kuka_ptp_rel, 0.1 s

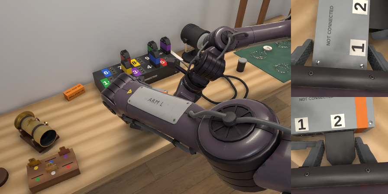R joints 8 48 -26 113 -52 -57 -83, 486 -242 45, 50 -3 -87, -7 -100 0, 58. L joints 66 -17 -84 19 -56 12 -152, 553 -187 23, -4 -58 -82, -100 6 1, 100. Torso joints 684. Camera 389 320 600, 23 -71 -67, -96 -27 -5

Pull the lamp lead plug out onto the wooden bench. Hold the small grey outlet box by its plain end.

R: PTP_REL {A1 0.02, A2 -0.01, A3 0.03, A4 -0.03, A5 -0.12, A6 -0.02, A7 0.06}
R: GRIP(24.4)
L: PTP_REL {A1 -0.24, A2 0.68, A3 0.55, A4 1.13, A5 0.14, A6 -0.77, A7 -0.04}
L: GRIP(60.0)
